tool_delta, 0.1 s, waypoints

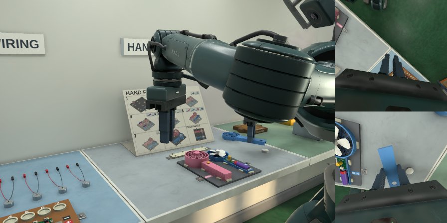R 361 345 1068, 0 100 0, 51 -1 86, 31. L 0 184 580, -1 100 0, -45 0 -89, 12. Base. Camera 417, 0 21 98, 100 -1 0

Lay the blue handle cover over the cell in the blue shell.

R500479500500500453497 L500500501 B501500500
